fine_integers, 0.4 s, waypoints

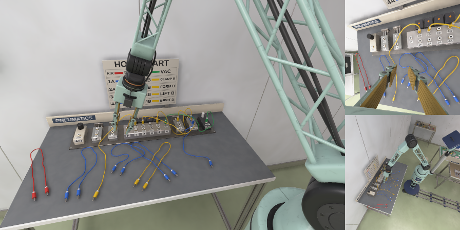R 469 -613 174, 27 -13 -95, -93 21 -30, 43. Base. Camera 434 107 721, -23 -80 -56, -97 25 5
46913,-61343,17406,-18463,23361,-4120,4350,0,0,0

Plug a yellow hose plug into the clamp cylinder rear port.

53534,-50936,13623,-16389,21107,1063,4448,-1,3,-1
